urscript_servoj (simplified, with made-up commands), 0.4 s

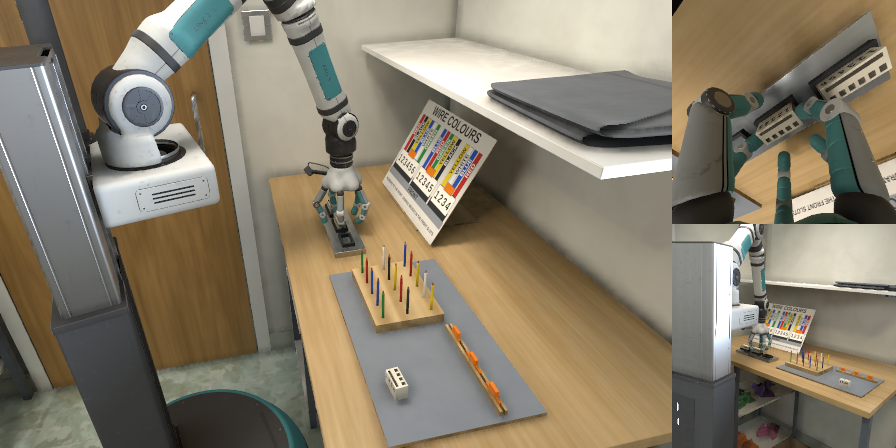R joints -11 45 114 2 21 24, 514 89 48, 0 1 -100, 97 -26 0, 75, tips 0 -51 147, 33 -10 147, 25 35 147, -25 35 147, -33 -10 147. Torso joints 774. Base. Camera 23 -912 630, 37 80 -48, 90 -44 -4
servoj([-0.1862, 0.7864, 1.9828, 0.0285, 0.3698, 0.4234])
rq_move(134)
set_thumb([0.000, -0.051, 0.147])
set_index([0.033, -0.010, 0.147])
set_middle([0.025, 0.035, 0.147])
set_ring([-0.025, 0.035, 0.147])
set_little([-0.033, -0.010, 0.147])
set_torso([0.774])
set_base([0.000, 0.000, 0.0000])

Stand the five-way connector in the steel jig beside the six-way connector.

servoj([-0.1859, 0.7969, 1.9784, 0.0292, 0.3637, 0.4225])
set_index([0.021, -0.008, 0.143])
set_middle([0.026, 0.035, 0.147])
set_ring([-0.026, 0.035, 0.147])
set_little([-0.021, -0.009, 0.143])
